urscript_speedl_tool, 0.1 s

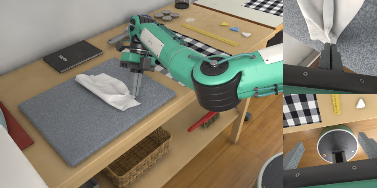R 369 312 1001, 0 100 0, 73 0 69, 110. L -44 544 670, -17 80 -58, 72 50 48, 2. Camera 590, -2 64 77, 100 4 0

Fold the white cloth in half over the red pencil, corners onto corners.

speedl(in_tool([0.000, -0.001, 0.000, 0.00, 0.00, 0.00]), a=5) # right
rq_move(0) # right
speedl(in_tool([-0.004, 0.003, 0.007, -0.02, -0.02, -0.06]), a=5) # left
rq_move(255) # left
